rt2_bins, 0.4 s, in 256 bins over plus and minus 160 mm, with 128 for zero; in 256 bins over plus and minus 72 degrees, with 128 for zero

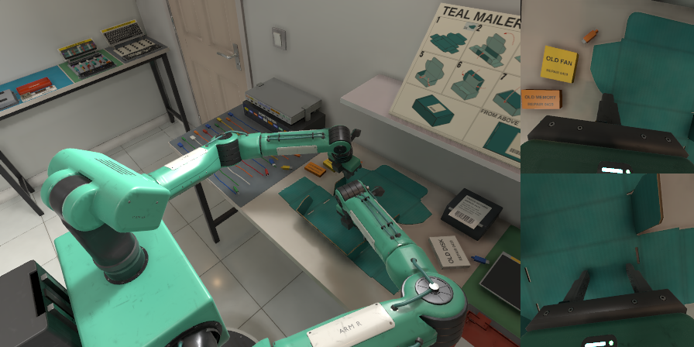R 668 -53 15, 24 0 -97, 0 -100 0, 70. L 801 115 54, 30 0 -95, 2 -100 0, 0. Base. Camera 116 -423 895, 37 63 -69, 80 -59 -10

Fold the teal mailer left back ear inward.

0 128 128 128 128 128 128 93 115 127 136 128 125 128 254 128 128 128
